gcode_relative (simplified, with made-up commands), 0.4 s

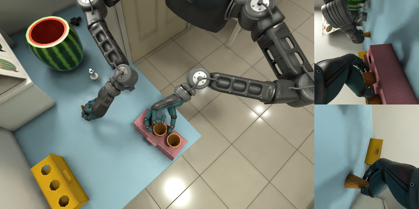R 683 -60 63, 50 -71 -50, 82 57 1, 20, tips 15 28 124, 24 64 126, 7 62 124, -10 41 57. L 568 228 109, 71 44 -56, -54 84 -1, 54, tips 15 -12 124, 24 -81 125, 6 -81 125, -10 -40 66. Base. Camera 718 328 745, -31 -25 -92, -63 78 1

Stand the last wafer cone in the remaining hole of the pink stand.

T1 G91 G1 X-4.0 Y11.6 Z39.0 A9.4 B-3.5 C0.5 S4.8
T2 G91 G1 X-20.8 Y-15.7 Z23.8 A-6.1 B2.6 C0.3 S54.1
